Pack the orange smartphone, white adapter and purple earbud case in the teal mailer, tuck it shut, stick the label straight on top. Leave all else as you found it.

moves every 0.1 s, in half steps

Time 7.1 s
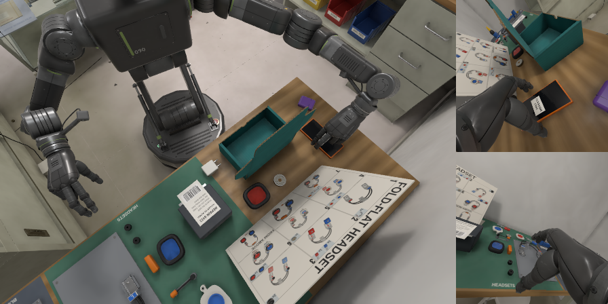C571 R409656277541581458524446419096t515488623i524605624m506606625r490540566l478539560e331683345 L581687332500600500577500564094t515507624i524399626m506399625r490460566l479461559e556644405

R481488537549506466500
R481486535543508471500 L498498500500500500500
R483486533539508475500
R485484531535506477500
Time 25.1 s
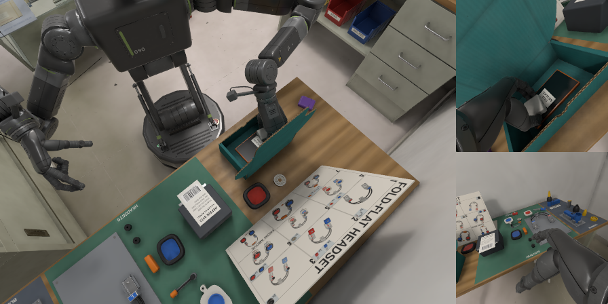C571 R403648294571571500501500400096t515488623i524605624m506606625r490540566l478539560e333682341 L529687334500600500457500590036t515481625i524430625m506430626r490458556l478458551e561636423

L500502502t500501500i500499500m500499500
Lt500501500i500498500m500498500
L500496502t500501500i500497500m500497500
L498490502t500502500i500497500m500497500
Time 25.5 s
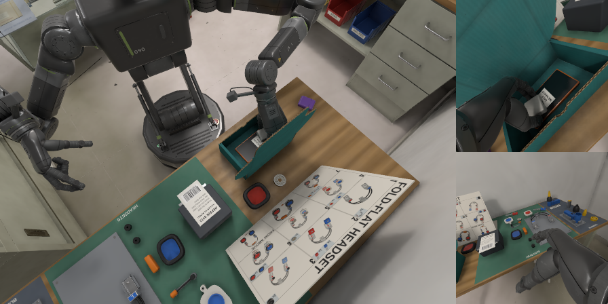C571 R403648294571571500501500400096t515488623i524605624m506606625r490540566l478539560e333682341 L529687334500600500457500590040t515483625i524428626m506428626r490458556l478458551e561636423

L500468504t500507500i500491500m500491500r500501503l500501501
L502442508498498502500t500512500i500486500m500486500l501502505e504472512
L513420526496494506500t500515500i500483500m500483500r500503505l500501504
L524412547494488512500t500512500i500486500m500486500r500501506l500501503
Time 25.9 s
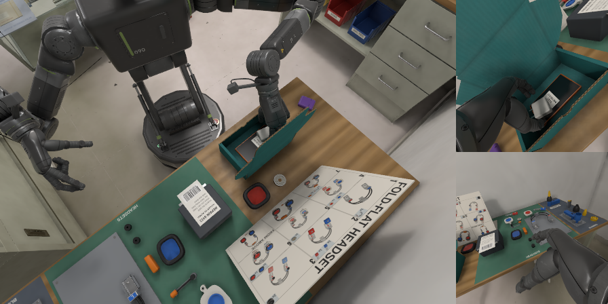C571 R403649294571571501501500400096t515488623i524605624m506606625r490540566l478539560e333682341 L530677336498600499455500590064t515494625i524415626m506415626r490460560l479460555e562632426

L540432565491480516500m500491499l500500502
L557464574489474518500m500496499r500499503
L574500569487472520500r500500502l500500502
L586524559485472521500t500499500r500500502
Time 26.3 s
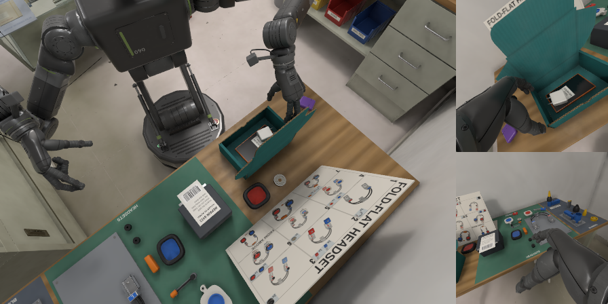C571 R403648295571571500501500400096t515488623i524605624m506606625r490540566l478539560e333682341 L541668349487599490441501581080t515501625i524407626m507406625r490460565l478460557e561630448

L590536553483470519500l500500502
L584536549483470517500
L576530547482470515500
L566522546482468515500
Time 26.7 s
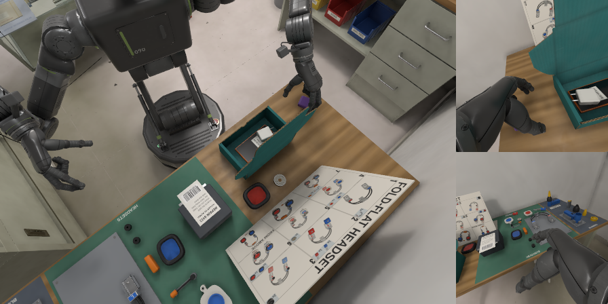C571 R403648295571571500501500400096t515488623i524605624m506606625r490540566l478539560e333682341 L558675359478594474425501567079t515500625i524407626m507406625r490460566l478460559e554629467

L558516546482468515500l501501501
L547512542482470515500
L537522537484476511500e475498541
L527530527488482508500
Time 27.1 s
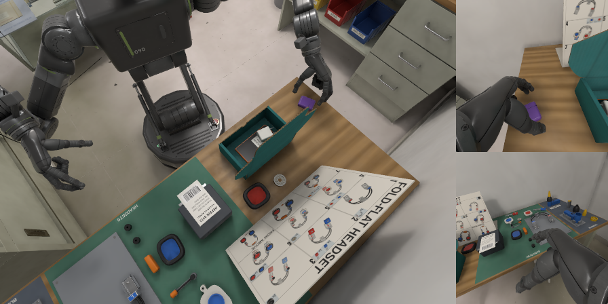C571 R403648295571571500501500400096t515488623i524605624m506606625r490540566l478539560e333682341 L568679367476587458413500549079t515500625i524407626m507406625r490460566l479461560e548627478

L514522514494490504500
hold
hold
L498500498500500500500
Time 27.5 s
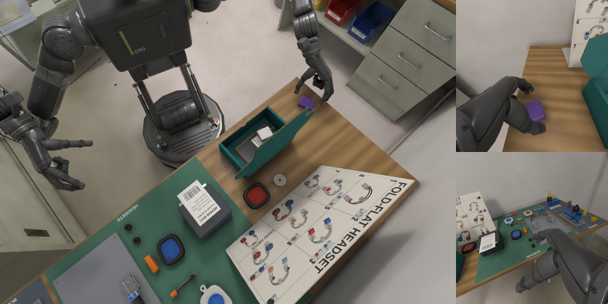C571 R403648295571571500501500400096t515488623i524605624m506606625r490540566l478539560e333682341 L570682369477586454411500545079t515500625i524407626m507406625r490460566l479461560e547627479

hold
hold
L504514500t500497500i500504500m500505500
L506530502500498500500
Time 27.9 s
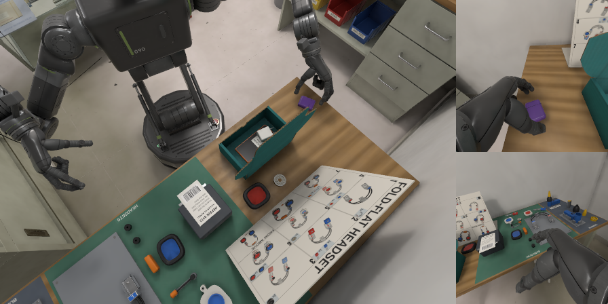C571 R403648295571571500501500400096t515488623i524605624m506606625r490540566l478539560e333682341 L570683369477586454411500546078t515499625i524407626m506407625r490460566l479461560e548628479

L504536502t500497500m500505500
L500532500t500497500i500504500m500505500
L500520500i500504500m500505500
Lt500497500m500505500
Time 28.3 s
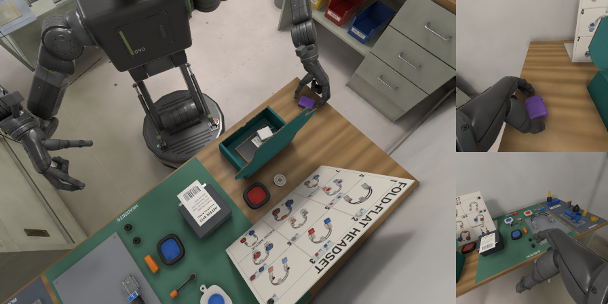C571 R403648295571571500501500400096t515488623i524605624m506606625r490540566l478539560e333682341 L571690369477586454411500545068t515496625i524413626m506414625r490460566l479461560e548628478

Lt500497500i500504500m500505500
Li500504500m500505500
Lt500497500i500504500m500505500
Lt500497500i500504500m500505500
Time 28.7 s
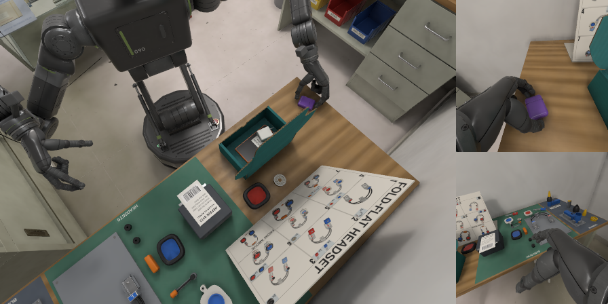C571 R403648295571571500501500400096t515488623i524605624m506606625r490540566l478539560e333682341 L571690369477586454411500545060t515493625i524417626m506419625r490460566l479461560e548628478

Lt500497500i500505500m500505500
Lt500497500i500505500m500505500
Lt500501500i500505500m500499500
Li500506500m500499500
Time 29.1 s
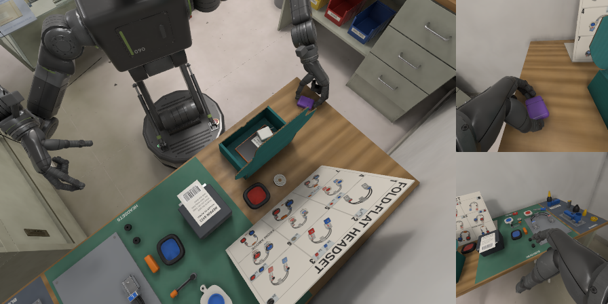C571 R403648295571571500501500400096t515488623i524605624m506606625r490540566l478539560e333682341 L571690369477586454411500545054t515492625i524423626m506423625r490460566l479461560e548628478

Li500502500
Lt500494499i500502499m500504499r500499499
Lt501487499i499503499m500507499r500500497l500500498
Lt501483499i499506499m500508498l501500497
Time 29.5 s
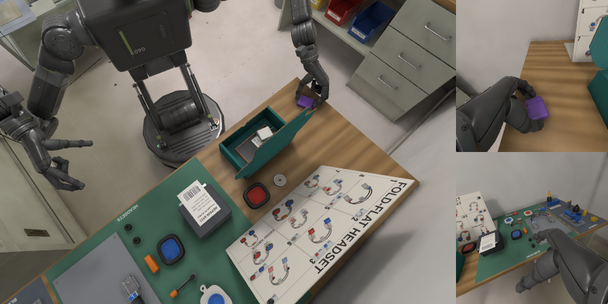C571 R403648295571571500501500400096t515488623i524605624m506606625r490540566l478539560e333682341 L571690369477586454411500545052t515491624i524424625m506423625r490460565l479461559e548628478

Lt501485499i499507499r500500497
Lt501484499i499509499m500509498r500500497l501499497
Lr500500497
L500500496r500500497l500500498
Lr500500497l500500498
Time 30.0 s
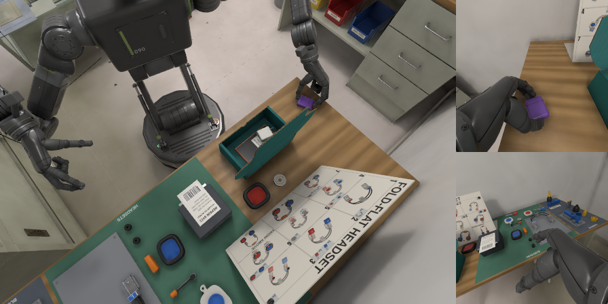C571 R403648295571571500501500400096t515488623i524605624m506606625r490540566l478539560e333682341 L571690369477586454411500545051t515490624i524425625m507424625r490460561l479460555e549628477

hold
Lr500499497l500499498
hold
hold
L494472494500502500500r499499499l500499499
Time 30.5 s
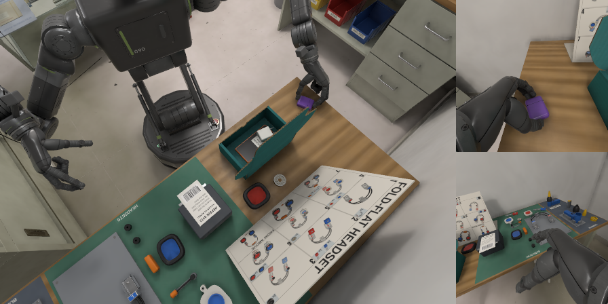C571 R403648295571571500501500400096t515488623i524605624m506606625r490540566l478539560e333682341 L571690369477586454411500545051t515490624i524425625m507424625r490459557l479460552e549628477

L484444487500504502500
L463428467498510504500i500505499r499499499l500499499
L444428450496516506500
L428438434496520508500
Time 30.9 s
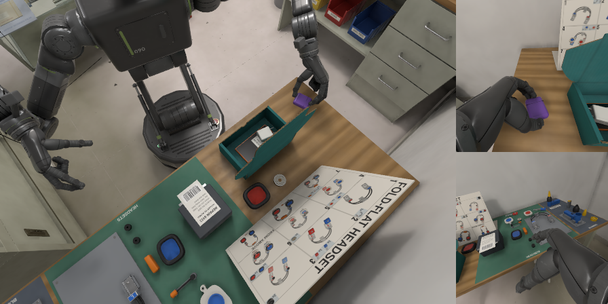C571 R403648295571571500501500400096t515488623i524605624m506606625r490540566l478539560e333682341 L562676361471584454415498552048t515489625i524429625m507423626r490458556l478458551e550628476

L420452431496522508500i500502500m499510498r500498499
L414464429496526508500
L410472429496528506500
L408480429496530502500
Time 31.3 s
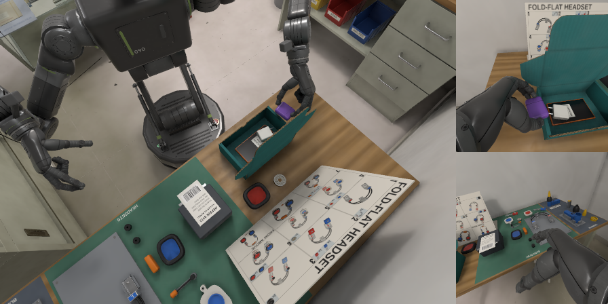C571 R403648295571571500501500400096t515488623i524605624m506606625r490540566l478539560e333682341 L544669347459581459426496567048t516488625i524428625m506423626r490457556l478458551e556630463

L406484431498530500500t499486498m500512496
L404486429500532498500e527504407
L407486427500532496500
L411486423500532490500
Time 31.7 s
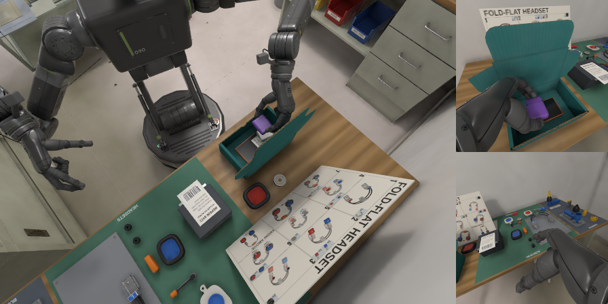C571 R403648294571571500501500400096t515488623i524605624m506606625r490540566l478539560e333682341 L524666332452582469443497582048t515489624i524428625m506423626r490457556l478458551e561631444

L417492423502532488500
L438506438502526490500
L459520459500518494500
L481518483
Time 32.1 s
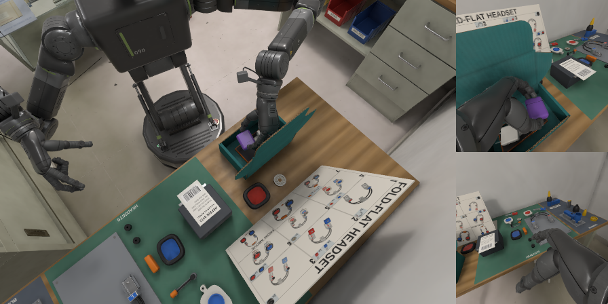C571 R403649294571571500501500400096t515488623i524605624m506606625r490540566l478539560e333682341 L513669321453586478457499590048t515489624i524428625m506423626r490457556l478458551e562632425

hold
hold
hold
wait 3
L500498504
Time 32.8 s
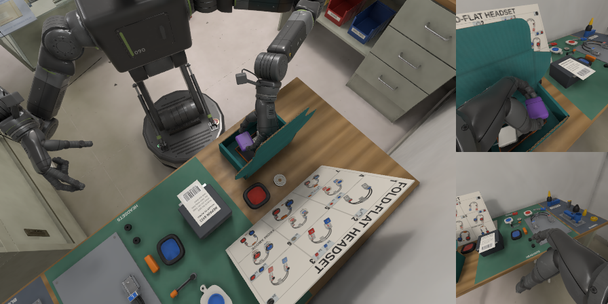C571 R403649294571571500501500400096t515488623i524605624m506606625r490540566l478539560e333682341 L513669321453586478457500590048t515489624i524428625m506423626r490457556l478458551e562633424

hold
hold
L500496502
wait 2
L504518500
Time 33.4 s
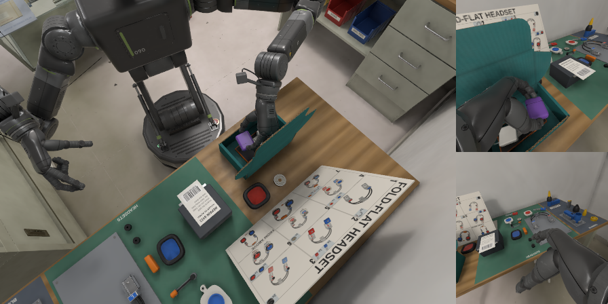C571 R403648294571571500501500400096t515488623i524605624m506606625r490540566l478539560e333682341 L513669321453585478457500590048t515489624i524428625m506423626r490457556l478458551e562633424

L508538498
L508558498
L504562500
L500556502e498514498
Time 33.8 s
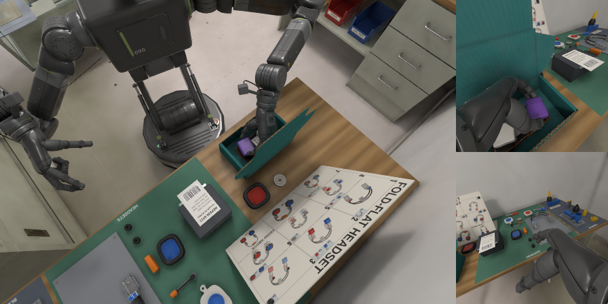C571 R403649294571571501501500400096t515488623i524605624m506606625r490540566l478539560e333682341 L514681320453586478457500590048t515489624i524428625m506423626r490457556l478458551e562637424

L500540502
L500520502
hold
hold
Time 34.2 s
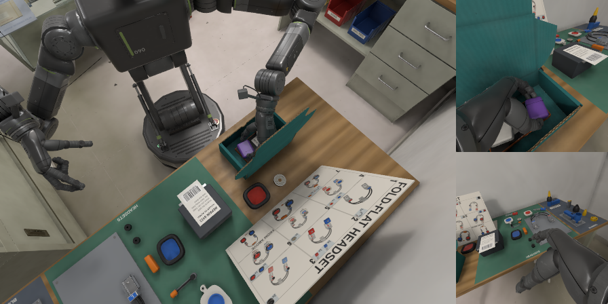C571 R403648294571571500501500400096t515488623i524605624m506606625r490540566l478539560e333682341 L514685320453585478457500590048t515489624i524428625m506423626r490457556l478458551e561638424

R522498485498494496500t500503501i500494501m500497500 Lt499489499m501509497
R545500468498490492500t500508501i500489501m500492500 Lt500496500i500501500m500503499
R568500452498484488500t500512501i500486501m500488500 Lt500501500i500499500m500499500
R582500441498482488500t500511501i500488500m500488500e555502456 Lt500501500i500498500
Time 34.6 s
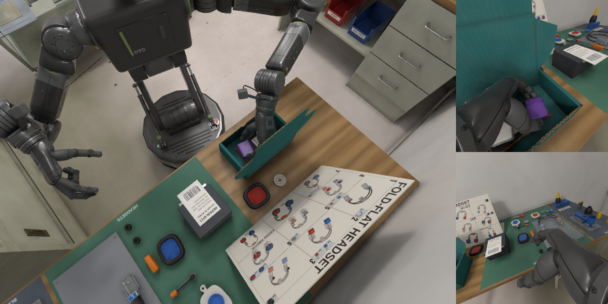C571 R413649287575566506509499400082t515497624i524593626m506597625r490540566l478539560e337682337 L514685320453585478457500590051t515490624i524428625m506422626r490457556l478458551e561638424

R592500435500482490500t500512500i500489500m500488500e568498448 L500496502t500502500i500497500m500498500
R594498437500482492500t500512500i500489500m500488500e572492445 L498490500t500502500i500496500m500498500
R592498437500484496500t500511500i500489500m500488500e574486445 L496466500500502498500t500505500i500492500m500493500r500501501l500501501
R588498439500486500500t500511500i500489500m500488500 L488438500t500507500i500486500m500491500r500501502l500500503
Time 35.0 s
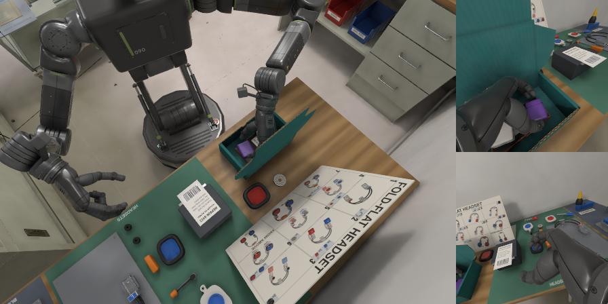C571 R432649274576564516522499402055t515511625i524579626m506582625r490540566l478539560e351680326 L514681320454586478457500590059t515494624i524422625m506417626r490457556l478459552e562637424

R574496447500490502500t500510500i500495500m500488500 L472412501500500492500t500504500r500502506l500501504
R557496460502494502500t500510500i500494500m500495500 L452400498502498488500t501500500r500501504l501503504
R529498479t500502500m500495500 L435400486501498482500t500498500r500501507l501502505
R510498494500500500500t500503500 L431404474501500480500r500501505e477446409
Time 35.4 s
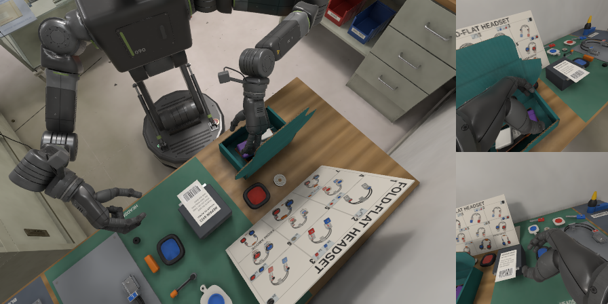C571 R443649267574564520526500403038t515519625i524572626m506573625r490540566l478539560e362676319 L504662318462590478457504590069t515495624i524412625m506412626r490459563l478461557e561630416

Ri500498500 L438406456501500476500e466438397
Rt500509498i499496499m500496499r500500498l500500498 L452408440503498474500r500500502l500500502e454430394
Rt500502500i500499500m500499500r500500499l501500500 L463410427503498474500r500500501
Ri500501500r500500501 L473412423501498476500
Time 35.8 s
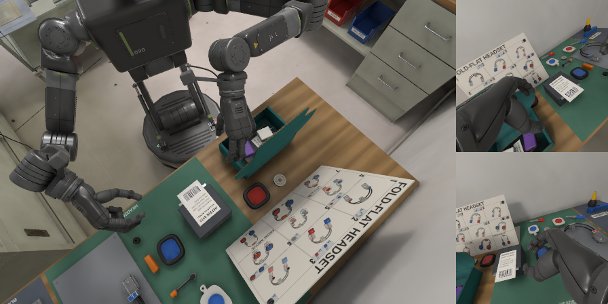C571 R442649267574564520526500403031t515524624i523569625m506570625r490540565l479539559e362676319 L496644305479596480457509590068t515495624i524412625m506412626r490460566l478461560e552616395

Rr500500501l500500501 L483412425499498478500
Rm500501500 L491408426499498480500
Re500500500 L500408430499498482500e436442448
L506408432499498482500e434444454
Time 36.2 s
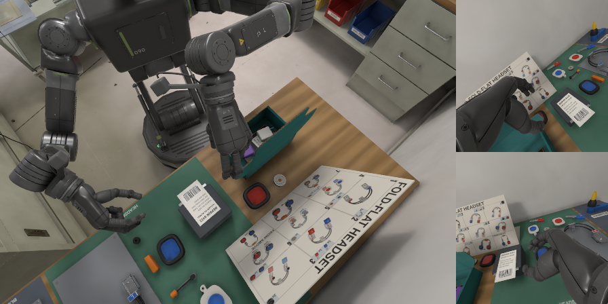C571 R442649267574564520526500403034t515522625i524571625m506571625r490540566l478539560e362676319 L495626289493598481458515589068t515495624i524412625m506412626r490460566l478461560e539605381

L508422444500500486500e443456464
L507440458500500490500
L505466478
hold
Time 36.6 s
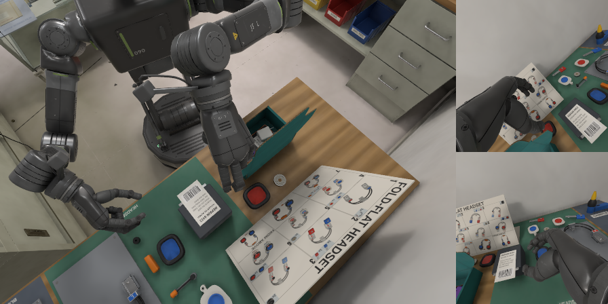C571 R442649267574564520526500403034t515522625i524571625m506571625r490540566l478539560e362676319 L496615281499598481459517590068t515495624i524412625m506412626r490460566l478461560e529597375

L502498502
hold
R500498502
hold
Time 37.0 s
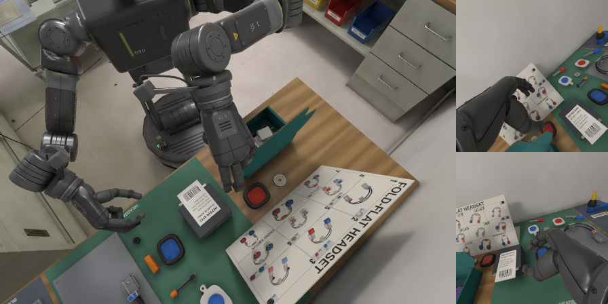C571 R442649267574564520526500403034t515522625i524571625m506571625r490540566l478539560e362676319 L496615281499598481459517589068t515495624i524412625m506412626r490460566l478461560e529597375

hold
R500496504 L502498504
hold
R500496504
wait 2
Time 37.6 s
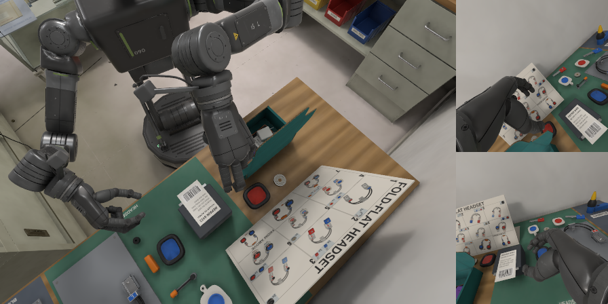C571 R442649267574564520526500403034t515522625i524571625m506571625r490540566l478539560e362676319 L496616281499598481459517589068t515495624i524412625m506412626r490460566l478461560e530598375

B497501505
B491505518
B481510536
B473515551
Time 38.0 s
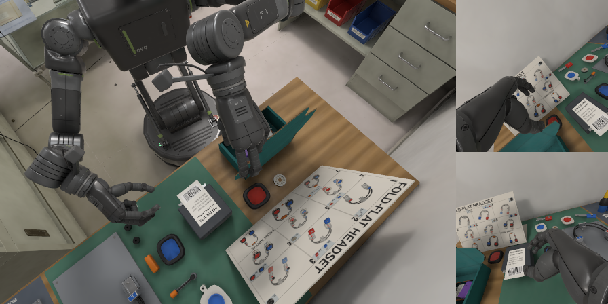C571 R453649274572564526533501406034t515522625i524571625m506571625r490540566l478539560e367676320 L506616292501598481452517586068t515495624i524412625m506412626r490460566l478461560e532597386

B468517559
B469516558
B473514551
B481510538
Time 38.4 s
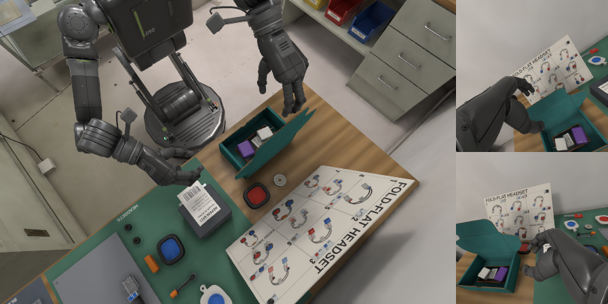C571 R477648297567564537548500412034t515522625i524571625m506571625r490540566l478539560e385676327 L527615324504598481439518577068t515495624i524412625m506412626r490460566l478461560e537597419

L498502492 B490505520
hold
hold
hold
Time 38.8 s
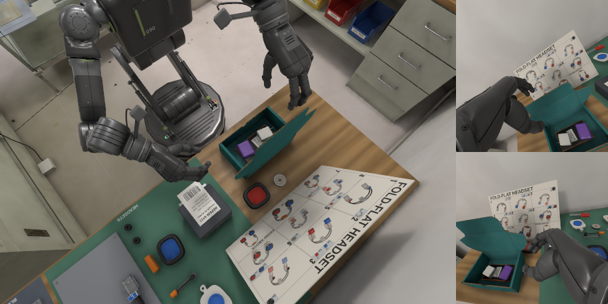C571 R480649298566564538550500413034t515522625i524571625m506571625r490540566l478539560e389676328 L528616326504598481437517576068t515495624i524412625m506412626r490460566l478461560e537598426

hold
hold
hold
hold
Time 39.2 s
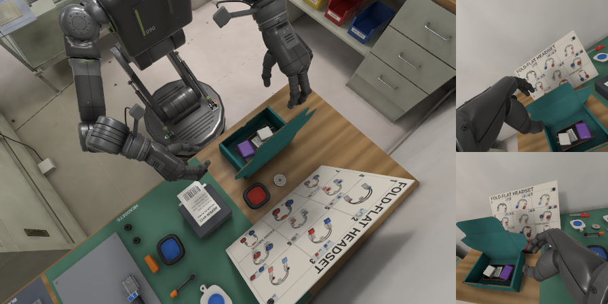C571 R480649299566564538550500413034t515522625i524571625m506571625r490540566l478539560e389676328 L528615327504598481437517576068t515495624i524412625m506412626r490460566l478461560e537597426

hold
hold
hold
R510502488 L518510485t500496500i499505500m501504500
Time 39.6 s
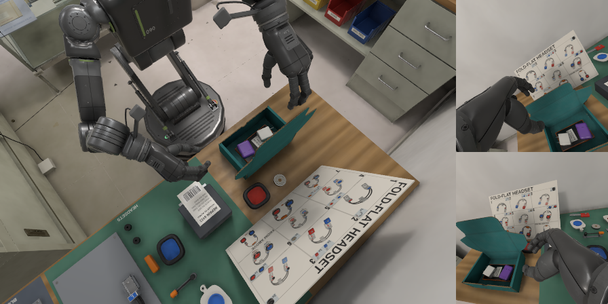C571 R480649299566564538550500413034t515522625i524571625m506571625r490540566l478539560e389676328 L529615326504598481437517576068t515495624i524412625m506412626r490460566l478461560e537598426

R523508467 L533522469t500490500i499510500m501510500
R536516447 L543532459500498500500t500488500i500513500m500512500
R544520436 L539528463t500489500i500512500m500512500
R544518438 L523516479t500491500i500505500m500506499
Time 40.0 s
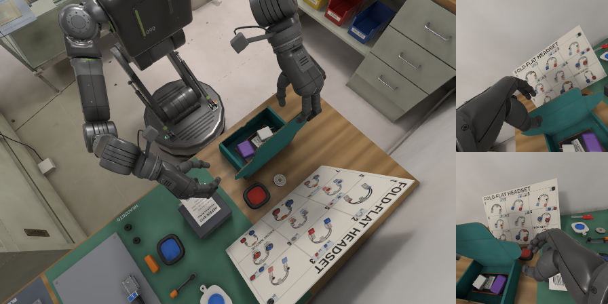C571 R488653287566564539550501413034t515522625i524571625m506571625r490540566l478539560e394674327 L537622318504598481436517575042t515483624i524426625m506425626r490460566l478461560e535602421

R540514449498500500500 Lt500498500i500504500m500505500
R535508475 Lt500497500
R532504497 Lt500500499i500501500m500501500
R520500505 Lt500494499i500503500m500503499r500500499l501500499
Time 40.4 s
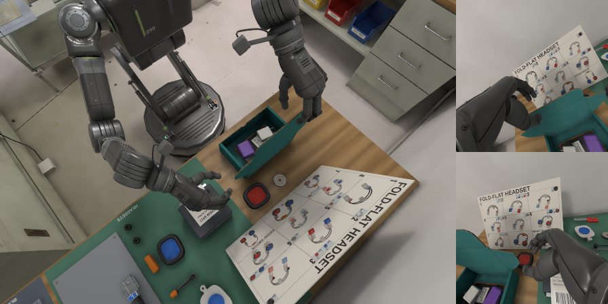C571 R495655282566564539550500414034t515522625i524571625m506571625r490540566l478539560e401671326 L537622318504598481436517575036t515479624i524428625m506428625r490460566l478461560e535602420

L500498502t500499500i500501500m500501500r500500501l501500500
Lt500495500i500502500m500503500r500500499l501500499
Lt500501500i500499500m500499500r500500501l500500501
Lt500501500m500499500
L500504502t500497500i500505500m500505500
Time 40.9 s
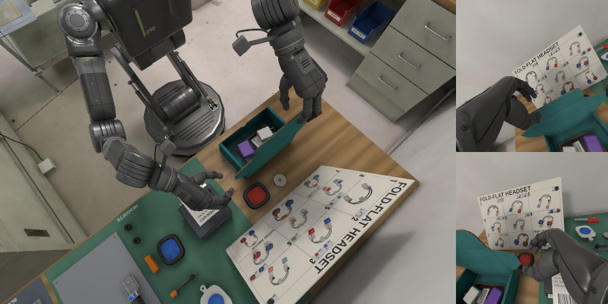C571 R495655282566564538550500413034t515522625i524571625m506571625r490540566l478539560e402671326 L537622318504598481436517575033t515477624i524429625m506429625r490460566l479461560e535602420

L500518502t500497500i500505500m500505500
L498530502t500496500i500505500m500505500l500500499
L498534502t500497500i500505500m500505500
L498534502i500505500m500505500e506514500
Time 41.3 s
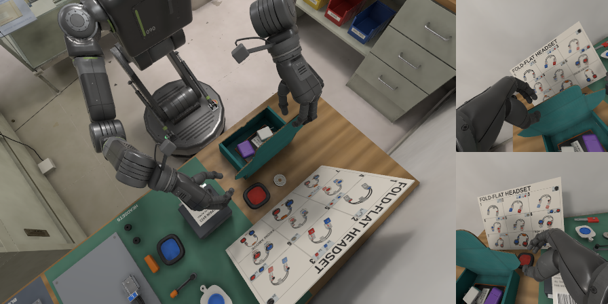C571 R495655282566564538550500413034t515522625i524571625m506571625r490540566l478539560e402671326 L536627317504598481436517575023t515473624i524435625m506435625r490460567l478461560e536605420

R500498504 L498532502t500497500i500505500m500505500e504510498
L500522502t500497500i500505500m500505500
L500510502t500497500i500505500m500505500
Lt500497500i500505500m500505500
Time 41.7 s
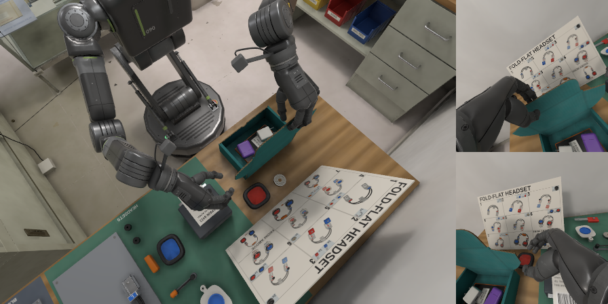C571 R495655282566564538550500413034t515522625i524571625m506571625r490540566l478539560e402671326 L536632317504598481436517575014t515470624i524441625m506442625r490460567l478461559e537607421

Lt500496500i500505500m500505500
L496498506494500494500i500505500m500505500
L492500512483500485500t500496501i500506500m500505500
L489502516473500477500t500496501
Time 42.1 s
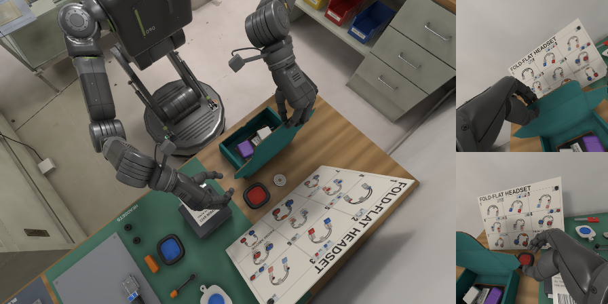C571 R495655282566564538550500413034t515522625i524571625m506571625r490540566l478539560e402671326 L536633317509597476437524574004t515466624i524447626m506447626r490460567l478461559e539607423

L487502518469500475500t500495500
L487504520471500475500t500497499
L487506518471500477500t500494498i498505498m500504498r500500499e519516523
L487508518471500475500t500489496i498508497m499506497r500500497l501499498e517518519
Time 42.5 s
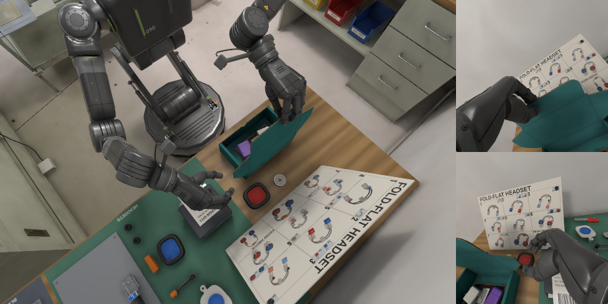C571 R495655282566564538550500413034t515522625i524571625m506571625r490540566l478539560e402671326 L534633320526586457444550566001t515464625i524448626m507449626r490460566l478461559e544610429

L489510518471500475500t501486495i497509496m499507496e514524514
L489514516471500475500m499506497r500500497l501499497e512532508
L489518516469500475500r500500497e508534502
L489520516469500475500i498509497r500500497l500500498
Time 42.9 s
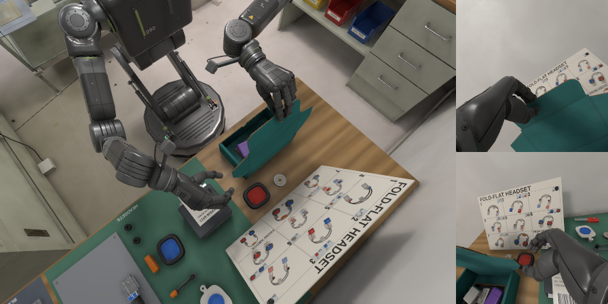C571 R495655282566564538550500413034t515522625i524571625m506571625r490540566l478539560e402671326 L531634323540569440455572553000t515463624i524448626m506449625r490460563l479460556e546615431

L491526516471500475500i498509497r500500497l500500498
L492530512471500475500
L492534510471500475500t501489496r500500497l500499498e502546492
L494538510471498475500e498546486
